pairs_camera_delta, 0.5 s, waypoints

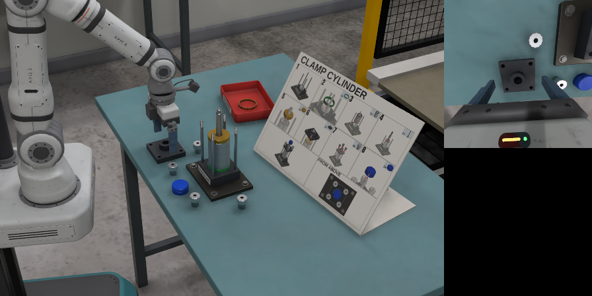R -156 -28 1723, 0 81 58, 45 52 -73, 102. Camera 1027, 0 -81 -58

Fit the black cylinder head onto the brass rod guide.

position x=+0 y=+28 z=+20 rotation rx=+0.0 ry=+0.0 rz=-0.1
